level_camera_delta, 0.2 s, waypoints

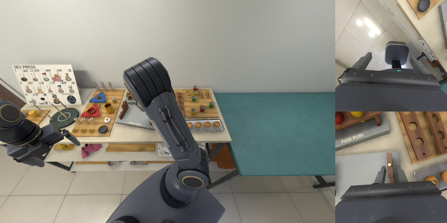R -94 618 511, 10 89 45, 98 0 -21, 30. L -405 437 163, 0 100 0, 75 0 66, 110. Base. Head -41 50. Camera 687, 0 77 64, 100 0 0

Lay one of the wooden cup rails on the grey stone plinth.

R499470500 L500500500 B500500500
